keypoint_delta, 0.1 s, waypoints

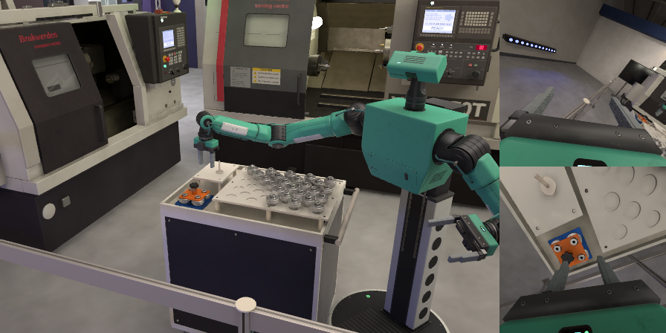R -201 765 1857, -1 100 1, 83 1 -56, 56. L 510 626 982, -99 7 -13, -15 -31 94, 110. Base. Camera 973, 0 39 92, 100 0 0

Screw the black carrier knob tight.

R503497500501501498502499499 L500500500 B500500500
